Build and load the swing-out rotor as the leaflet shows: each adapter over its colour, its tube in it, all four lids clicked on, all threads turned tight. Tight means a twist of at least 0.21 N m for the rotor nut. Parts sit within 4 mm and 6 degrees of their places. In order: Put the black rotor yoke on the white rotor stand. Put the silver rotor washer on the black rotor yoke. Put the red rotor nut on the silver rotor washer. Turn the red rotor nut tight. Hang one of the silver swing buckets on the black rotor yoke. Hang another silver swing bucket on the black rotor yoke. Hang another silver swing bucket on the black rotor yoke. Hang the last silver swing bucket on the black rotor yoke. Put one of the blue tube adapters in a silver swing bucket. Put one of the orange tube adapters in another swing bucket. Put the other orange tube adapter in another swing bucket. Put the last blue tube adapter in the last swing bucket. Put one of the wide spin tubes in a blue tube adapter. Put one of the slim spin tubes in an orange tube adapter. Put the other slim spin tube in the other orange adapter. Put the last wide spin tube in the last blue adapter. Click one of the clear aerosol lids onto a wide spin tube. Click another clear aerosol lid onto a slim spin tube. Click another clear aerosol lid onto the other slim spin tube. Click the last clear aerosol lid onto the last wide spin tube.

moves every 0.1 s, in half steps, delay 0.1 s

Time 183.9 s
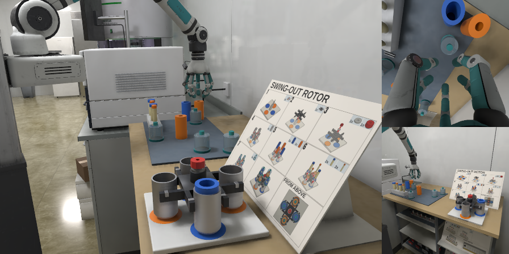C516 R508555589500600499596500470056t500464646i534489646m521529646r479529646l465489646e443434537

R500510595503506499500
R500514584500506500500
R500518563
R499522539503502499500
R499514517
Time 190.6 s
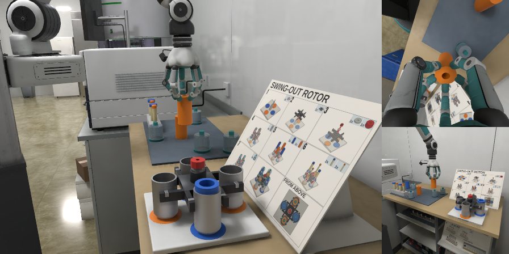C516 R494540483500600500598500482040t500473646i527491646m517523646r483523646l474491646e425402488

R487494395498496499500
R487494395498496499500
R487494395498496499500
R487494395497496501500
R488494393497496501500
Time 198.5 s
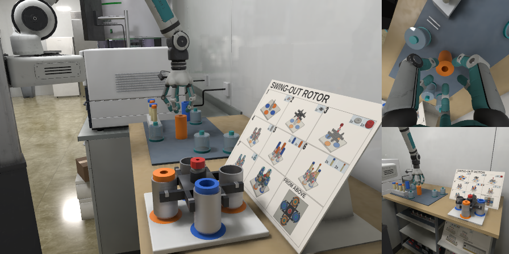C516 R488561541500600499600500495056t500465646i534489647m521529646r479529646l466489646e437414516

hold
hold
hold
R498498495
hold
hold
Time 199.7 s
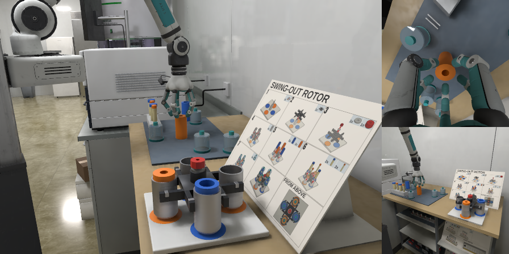C516 R489567540500600500600500495053t500466646i532489647m520528646r479528646l467489646e440417517

Rt500504500i495502500m497496500r503497500l504501500
Rt500504500i495502500m497496500r503497500l504501500
Rt500504500i495502500m499500500r502496500l504501500
Rt500503499i495502498m497496498r502496498l504501498
Rt500509496i487504493m492489494r508489494l512504494
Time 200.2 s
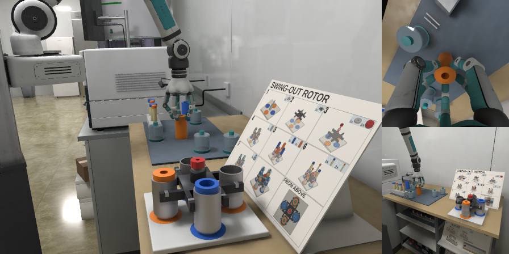C516 R489568540500600500600500495044t500471647i527491648m518525647r482524647l471491647e441418517

R499496497t500514493i479506488m487482489r513483489l520506489
R499476497t500515493i478507488m486481489r514482489l522507489
R500452496
R503432477t500514493
R508426454
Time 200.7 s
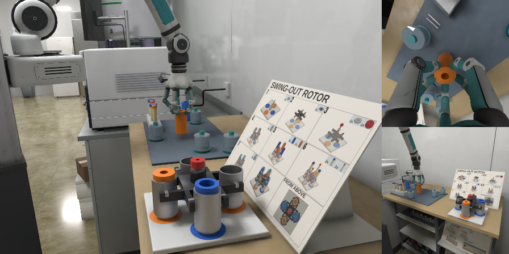C516 R489560538500600500600500495041t500472646i526492646m517522646r483523646l473491646e436413514

R517440427
R522460405
R527474394
R525480393
R525486393
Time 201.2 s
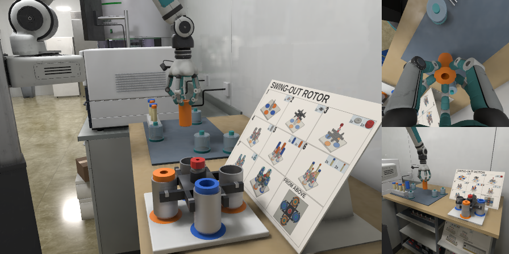C516 R494549517500600500600500495040t500472646i526492646m517523646r483523646l473492646e432407503

R525488393
R526488392
R523486393
R523488393
R525488393
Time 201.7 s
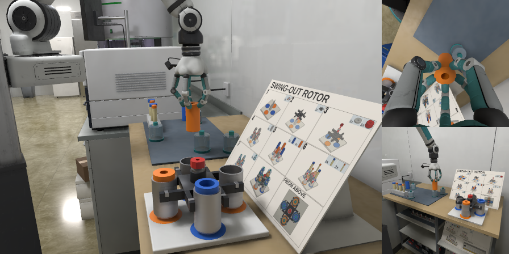C516 R502546484500600501600500495040t500472646i526492646m517523646r483523646l473492646e434407487

R525488393
R525486393
R522486394
R524486395
R525488393
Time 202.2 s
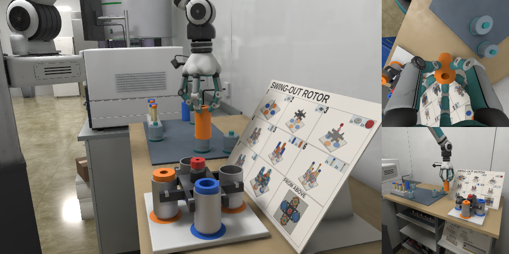C516 R508543458500600500600500495040t500472646i526492646m517523646r483523646l473492646e436410477

R525488393
R522486394
R522486394
R524488395
R523492397m486483489r514483489l521505490
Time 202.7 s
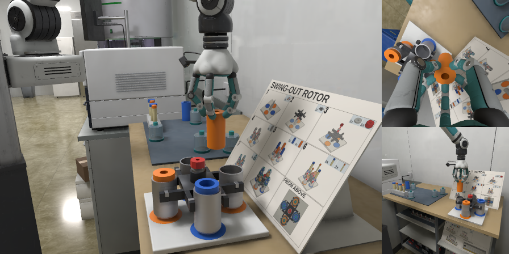C516 R515540428500600500600500495040t500472646i526492646m517523646r483523646l473492646e440417464

R521496403
R518502414
R513510438
R506516464
R502512484
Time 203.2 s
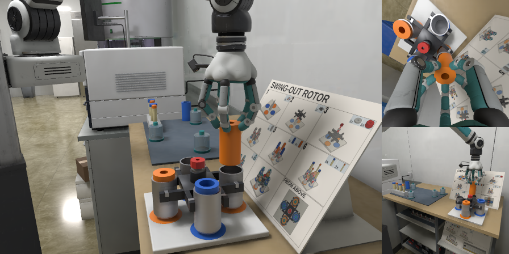C516 R520542406500600500600500495041t500472646i526492646m517523646r483523646l473491646e445428452

hold
hold
hold
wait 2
R497496503
R496496505
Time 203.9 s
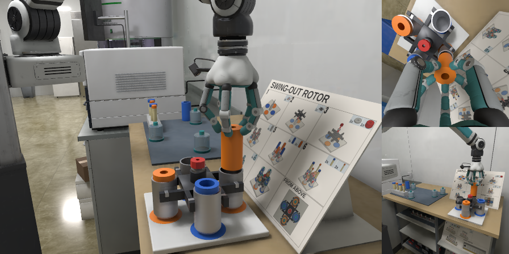C516 R521543404500600500600500495041t500472646i526492646m517523646r483523646l473491646e445430451

hold
Ri479506489r515484489l521506490
hold
hold
R497502501
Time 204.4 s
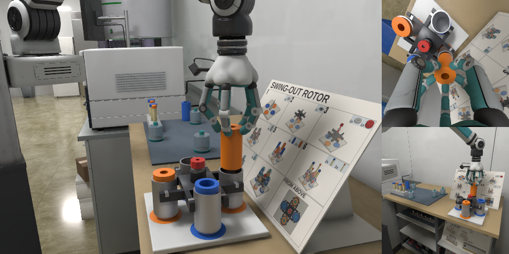C516 R521543405500600500600500495040t500472646i526492646m517523646r483523646l473491646e445429451

R497508501499500497500
R497510501
R497510501
R497516501
R497524501
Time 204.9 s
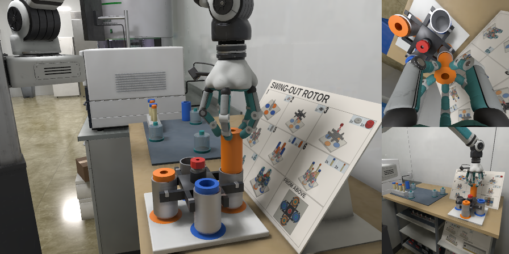C516 R521546405501600499600499495040t500472646i526492646m517523646r483523646l473492646e446430451

R497534501
R497542501
R497544501
R498540499t500511495i484505492m489488493r511487493l516504493
R497536501t500504499i494502498m496496498r504496498l506501498
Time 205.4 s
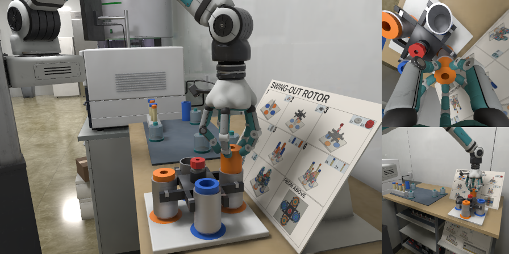C516 R521556405501600500600499495040t500472646i526492646m517523646r483523646l473492646e449436449

R497528501t500499500i501500500m501500500r500501500l499500500
R497520501
R497514501m500500499r500500499
Rt500499500i500500499m500501500r500500499l500500499
Rt500497500i502499500m501502500r498502500l498499500
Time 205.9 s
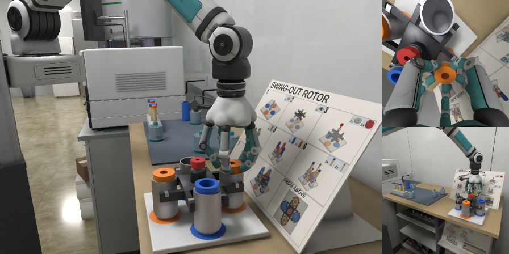C516 R521564405501600499600499495045t500470646i528491647m518524646r482525646l471491646e451440448

Rt500494500i507498500m503505500r497504500l495498500
Rt500495500r497504500l495498500
Rr498502500l497498500
R497484503i502499500
R498462506r500500501l500500501
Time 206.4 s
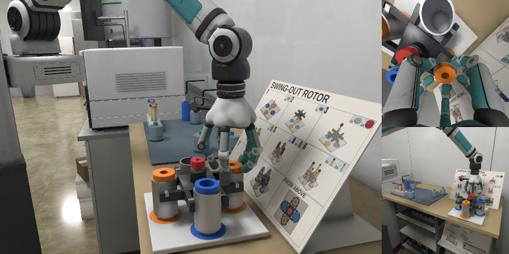C516 R521564405501600499600499495055t500465646i534489647m521529646r479529646l466489646e451440448

R494452530
R489452563
R485464589
R485478600
R485490604
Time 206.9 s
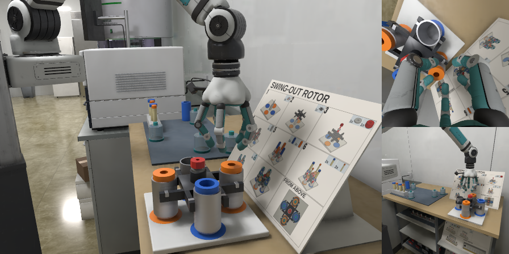C516 R519554417501600499600499495056t500464646i534489647m521529646r479529647l466489647e447429456

R483496603
R482500605
R482500605
R482498605
R482498605
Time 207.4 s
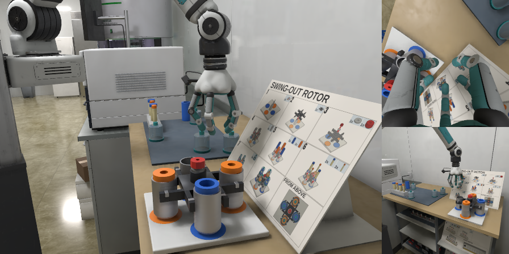C516 R515554446501600499600499495056t500464646i534489647m521529646r479529647l466489647e445420469

R482500605502500501500
R483500603
R483500603
R483498603
R483500603
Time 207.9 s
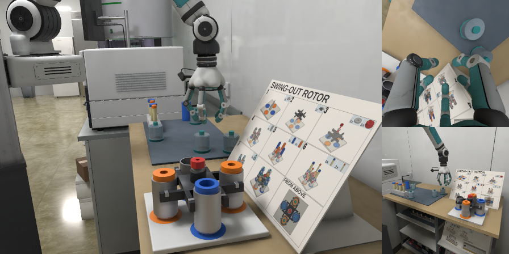C516 R511554475501600499600499495056t500464646i534489647m521529646r479529647l466489647e443415483

R483500603
R483500603
R483498603
R483500603
R483500603
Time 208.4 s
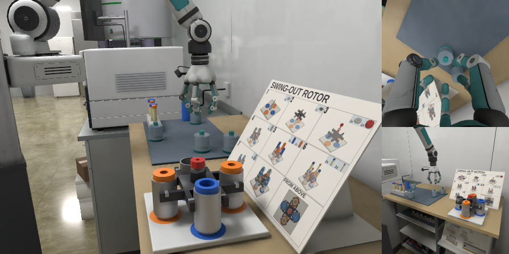C516 R507554504501600499600499495056t500464646i534489647m521529646r479529647l466489647e442413497

R483500603
R483500603
R485500604
R485500604
R484500602502500501500
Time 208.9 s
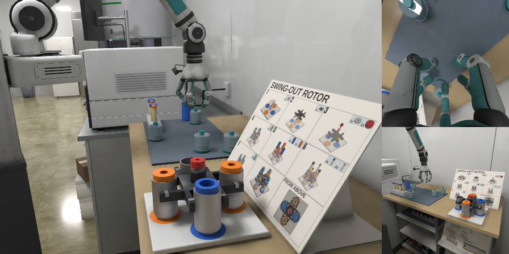C516 R503555533501600499600499495056t500464646i534489647m521529646r479529647l466489647e440415511

R484500602
R486500602
R484500602
R484498602
R484500602
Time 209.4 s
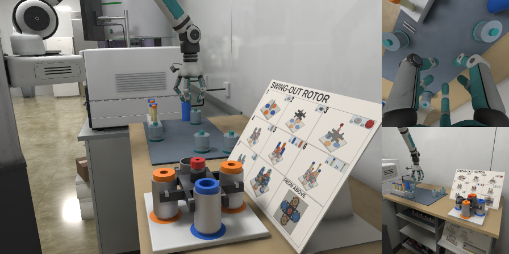C516 R500555562500600499600499495056t500464646i534489647m521529646r479529647l466489647e438420524

R486500602
R486500602
R484502602
R484504602
R485506593
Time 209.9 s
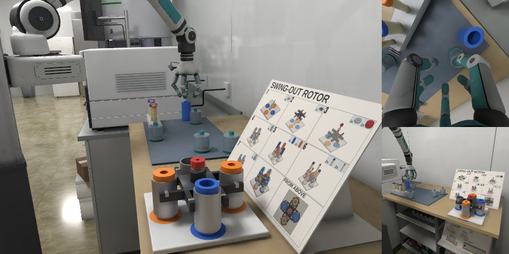C516 R495556594500600499600500495056t500464646i534489647m521529646r479529647l466489647e436431541

R488512582
R492518562
R494522541
R497516518
hold
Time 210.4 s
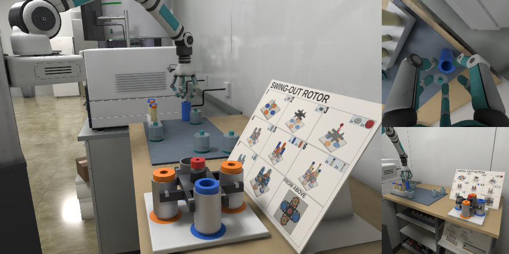C516 R493560612500600499600500495056t500464646i534489647m521529646r479529647l466489647e436440549

hold
R499496497
hold
R499498497
R500498494
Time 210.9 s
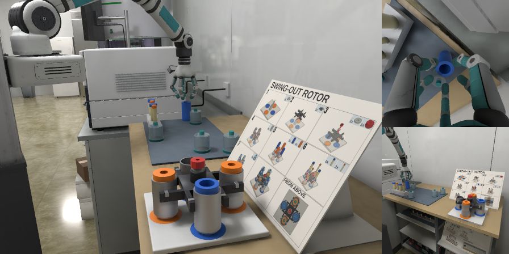C516 R493561613500600500600500495056t500464646i534489647m521529646r479529647l466489647e436441549

hold
hold
hold
R499514497
R500530496t500501500i499501500m499499500r501498500l502501500
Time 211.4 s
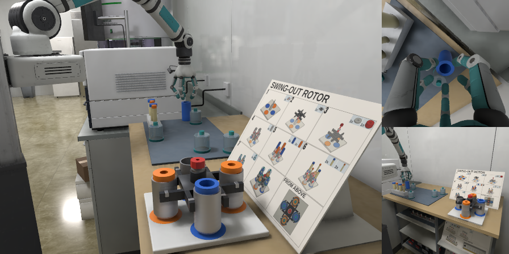C516 R493561613500600500600500495056t500464646i534489647m521529646r479529647l466489647e436441549

R500534496502500501500t500504500i495502500m497497500r503496500l505502500
R499526497502500501500r503496500l505502500
R499512497t500504500i495501500m497497500r503495500l506501500
Rt500504500i495501500m498496500r503495500l506501500
Rt500504500i495501500m498496500r504495500l506502500
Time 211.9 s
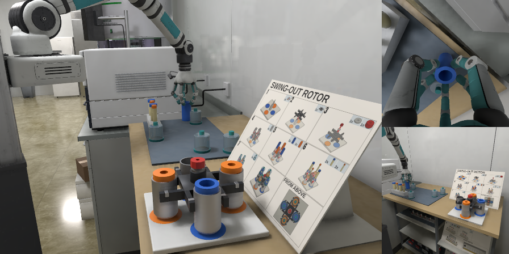C516 R493568612500600500600500495048t500468646i530490647m519526646r482525647l471491647e438445551

Rt500504500i500501500m498496500r501500499l500500499
Rt500501500i497501499m499499500r502497499l503502499
Rt500506497i489504495m494492496r507489494l512504494
R499494497t500512494i480506490m489485491r512482490l521507490
R499476497t500516492i476508487m486481488r515479487l524508487
R500452496t500515493i477508488
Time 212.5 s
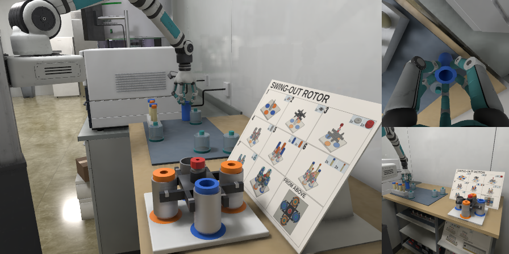C516 R493568612500600500600500495041t500472646i528491646m517523646r484523647l474491647e438445550

R500428485
R500416470
R501428440
R503452410
R504470396
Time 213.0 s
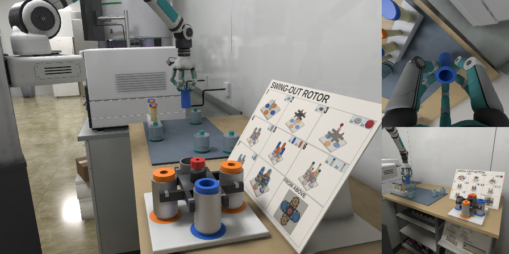C516 R493550603500600501600500495040t500473646i527491646m517523646r484523647l474491646e434431544

R504480391
R502488390
R502492390
R502492390
R503490389
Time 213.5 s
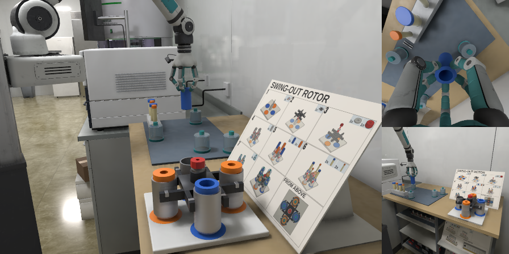C516 R494546574500600501600500495040t500473646i527491646m517523646r484523647l474491646e433417528

R505490389
R504492391
R502492390
R502492390
R502492390m488482489r513479488l522509488
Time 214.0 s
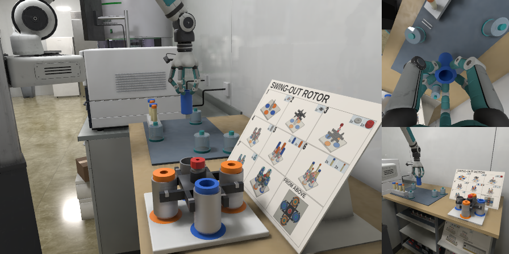C516 R495545544500600501600500495040t500473646i527491646m517523646r484523647l474491646e431409514

R502492390
R502492390
R502492390
R504492391
R503492393
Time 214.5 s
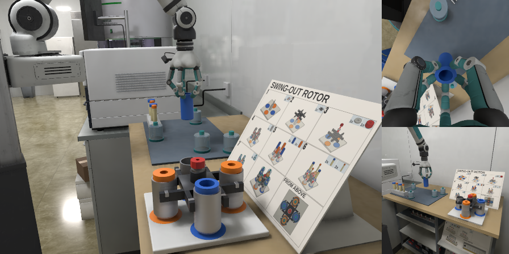C516 R495543514500600501600500495040t500472646i527491646m517523646r484522647l474491646e429405500

R503492393
R502492390
R502492390
R501492392
R501492392
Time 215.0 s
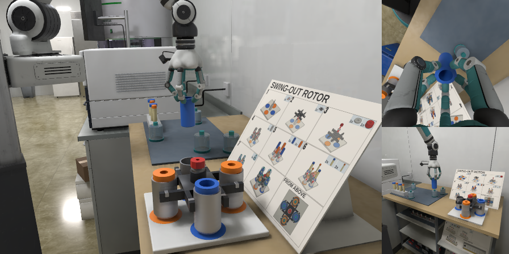C516 R496541484500600501600500495040t500472646i527491646m517523646r484522647l474491647e428403488

R501492392
R501492392
R502492390
R502492390
R503492393
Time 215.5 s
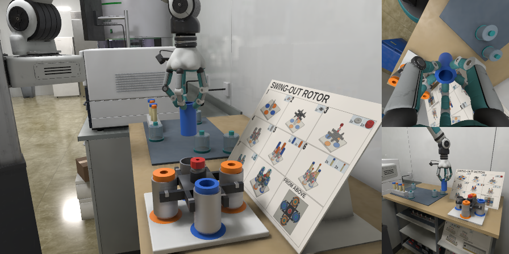C516 R497540454500600501600500495040t500472646i527491646m517523646r484522647l474491647e428405477

R502494395
R502496395
R501502403
R500506416
R499514439i478509489r513479488l522510488
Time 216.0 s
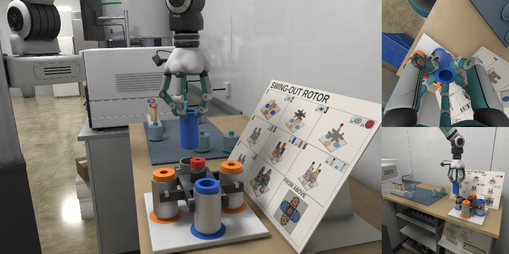C516 R498540426500600501600500495040t500472646i527491646m517523646r484522647l474491647e430409464

R498520462
R498514484
hold
R499496502
hold
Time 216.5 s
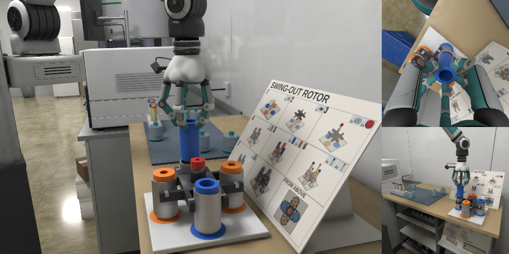C516 R498543418500600500600500495040t500472646i527491646m517523646r484522647l474491647e433413459

hold
hold
R497498503
hold
R497498503
hold
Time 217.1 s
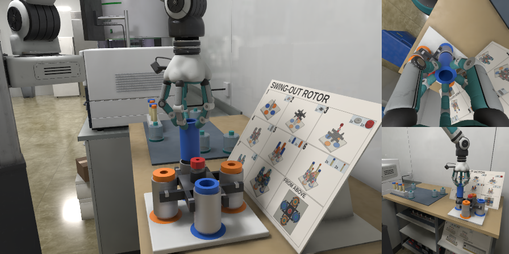C516 R498543419500600500600500495040t500472646i527491646m517523646r484522647l474491647e433413459

R499498502
hold
R499500502
R499504502
R500506500
R500504500
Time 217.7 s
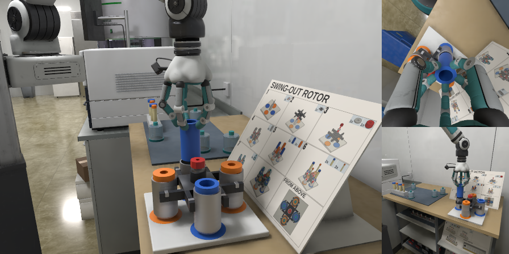C516 R498544419500600500600500495040t500472646i527491646m517523646r484522647l474491647e433414459

R497504501
R497506503
R497512501
R497520501
R497530501
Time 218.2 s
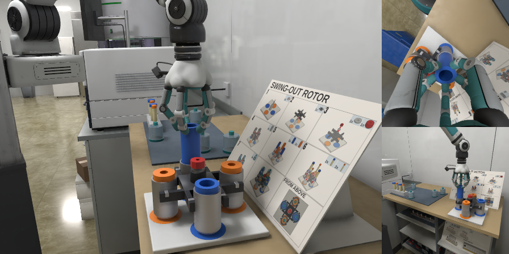C516 R498546419500600500600500495040t500472646i527491646m517523646r484522647l474491647e434415458

R498542504
R499546502
R497544501
R497538501t500508497i489505495m494490495r506489495l511505495
R497532501t500501500i499500500m500499500r500499500l501500500
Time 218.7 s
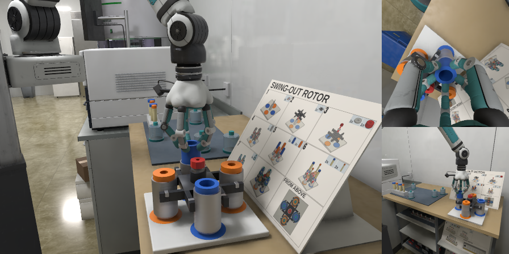C516 R498559419500600500600500495040t500472646i527491646m517523646r484522647l474491647e440422455

R497526501t500499500i501500500m500501500r500501500l499500500
R498518499
R497510501t500499499i500500499m500500499r500500499l500500499
Ri501500499m501500499r499500499l499500499
Rt500495500i504499500m503503500r497504500l495499500
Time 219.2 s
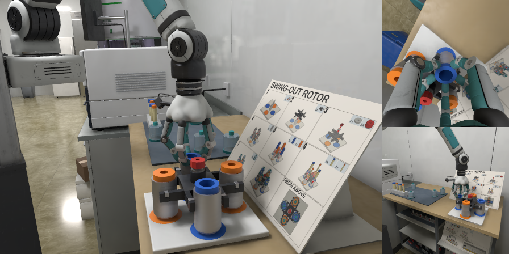C516 R498565419500600500600500495044t500470646i529490647m518525646r483524647l472490647e442424453

Rt500494500i506498500m504505500r495506499l492498499
Rt500495501i504499501m503504501r497504500l494499500
R497490501t500503501i497501500m498498501r502497500l503501500
R498468506t500504500m498497500r503497500l504501500
R493452523t500505500i495502500m497496500r503496500l504501500
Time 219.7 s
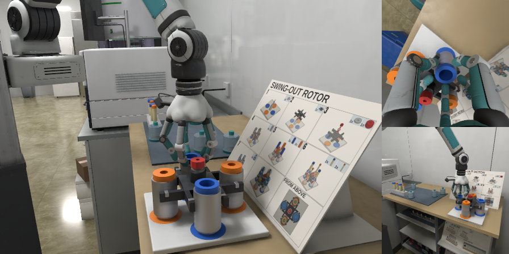C516 R498564419500600500600500495055t500465647i534489647m521529647r479529647l466489646e442424454

R484450554t500502499i497501499m498497499r502498499l503501499
R477460581t500507498i491503497m494492497r506492497l509503497
R473474597t500501500i499500500m499499500r501499500l502501500
R472486603t500504499i494502498m497495498r503495498l505502498
R472492605t500497502i504499502m502503502r498503502l497499502
